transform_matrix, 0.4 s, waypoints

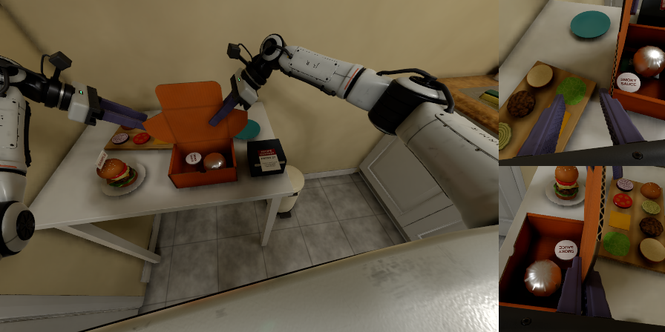R 609 -4 1020, 5 70 -71, 100 -7 0, 3. L 652 213 1021, 25 -66 -71, -93 -36 0, 50. Base. Head -13 52. Camera 144 -17 1353, 60 -14 -78, -22 -97 0
right matrix: 0.053 0.997 0.052 0.609 0.705 -0.074 0.705 -0.004 0.707 -0.001 -0.707 1.020; gripper: 0.003
left matrix: 0.252 -0.934 0.252 0.652 -0.662 -0.356 -0.659 0.213 0.706 -0.001 -0.708 1.021; gripper: 0.050
base: 0.000 0.000 0.000
head: -0.226 0.901

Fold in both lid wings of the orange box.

right matrix: 0.055 0.997 0.052 0.609 0.705 -0.076 0.705 -0.004 0.707 -0.002 -0.707 1.020; gripper: 0.000
left matrix: 0.087 -0.992 0.090 0.621 -0.700 -0.125 -0.703 0.190 0.708 -0.002 -0.706 1.021
base: 0.000 0.000 -0.001
head: -0.224 0.902
